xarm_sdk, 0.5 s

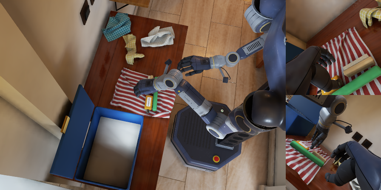R 310 -75 99, 61 19 -77, 73 23 64, 44, tips 15 18 124, 21 76 125, 4 76 125, -13 77 122, -28 79 109. L 476 43 52, 0 0 -100, -100 -7 0, 49, tips 15 -15 124, 21 -79 125, 4 -79 125, -13 -80 122, -28 -81 109. Base. Camera 402 538 1233, 7 -37 -93, -97 -23 2
right.set_servo_cartesian([310.0, -75.2, 98.9, 140.0, 0.1, 107.7])
right.set_gripper_position(388)
right.move_thumb(14.8, 17.5, 124.4)
right.move_index(21.3, 76.2, 125.4)
right.move_middle(4.1, 76.5, 125.2)
right.move_ring(-12.8, 77.1, 121.9)
right.move_little(-27.5, 78.7, 109.1)
left.set_servo_cartesian([476.5, 43.2, 52.3, 179.9, 0.0, -86.0])
left.set_gripper_position(437)
left.move_thumb(15.0, -14.6, 124.2)
left.move_index(20.8, -78.9, 124.7)
left.move_middle(4.0, -79.0, 125.0)
left.move_ring(-12.8, -79.5, 121.6)
left.move_little(-27.7, -81.4, 109.5)
base.move(0.0, 0.0, 0.0)

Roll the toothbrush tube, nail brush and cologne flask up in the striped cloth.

right.set_servo_cartesian([309.9, -75.2, 98.9, 140.0, 0.1, 107.7])
right.set_gripper_position(390)
right.move_thumb(14.9, 17.3, 124.4)
right.move_index(21.3, 76.3, 125.4)
right.move_middle(4.1, 76.2, 125.1)
right.move_ring(-12.9, 77.2, 121.9)
right.move_little(-27.5, 78.9, 109.1)
left.set_servo_cartesian([476.4, 43.5, 39.3, 179.9, 0.1, -85.9])
left.set_gripper_position(440)
left.move_thumb(15.1, -14.3, 124.2)
left.move_index(20.8, -79.1, 124.7)
left.move_ring(-12.7, -79.7, 121.6)
left.move_little(-27.7, -81.6, 109.4)
base.move(-0.1, 0.0, 0.0)
